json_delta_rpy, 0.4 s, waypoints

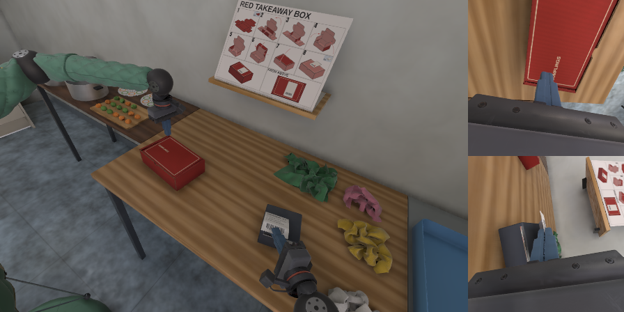R 728 -495 931, 59 78 -22, 23 10 97, 0. L 783 71 949, 0 0 -100, -100 1 0, 0. Base. Camera 394 -571 1475, 60 45 -66, 66 -75 8

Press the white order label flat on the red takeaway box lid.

{"right": {"position": {"x": -1.3, "y": 130.2, "z": 0.4}, "rotation": {"roll": 2.4, "pitch": -5.3, "yaw": -5.9}}, "left": {"position": {"x": 1.6, "y": 0.7, "z": -1.9}, "rotation": {"roll": 0.0, "pitch": 0.1, "yaw": 0.0}}, "base": {"forward": 0.0, "left": 0.1, "turn_left": 0.0}}
